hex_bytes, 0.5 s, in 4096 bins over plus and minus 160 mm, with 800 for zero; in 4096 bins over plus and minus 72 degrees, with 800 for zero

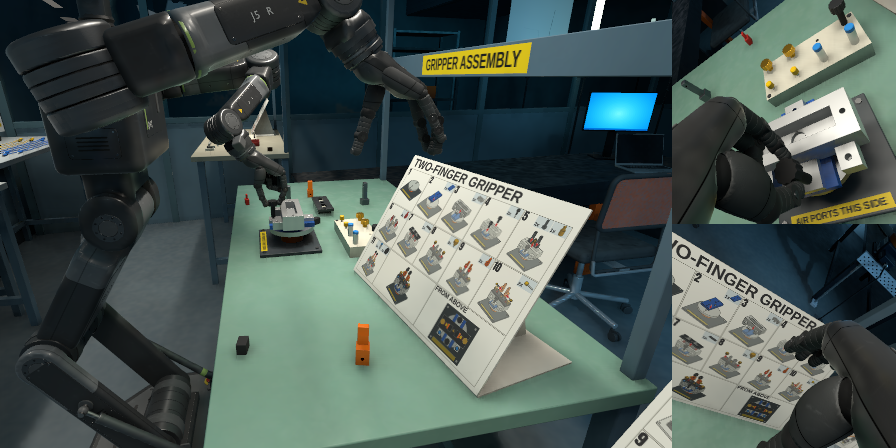R 89 100 604, 0 100 0, 98 0 20, 96, tips 15 -12 123, 21 106 124, 4 106 125, -13 107 122, -28 104 102. L -169 307 981, 0 100 -1, -92 0 -38, 10, tips 15 -30 124, 15 -65 125, 6 -45 63, -10 -43 56, -22 -42 51. Base. Camera 429, 0 35 94, 100 0 0

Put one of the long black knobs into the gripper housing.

8088007FD8008008000008008008008008008008008008008008008008008008007EE7FD7F57D57F4CD4FFF800800800800800800800800800800800800800800800800800800
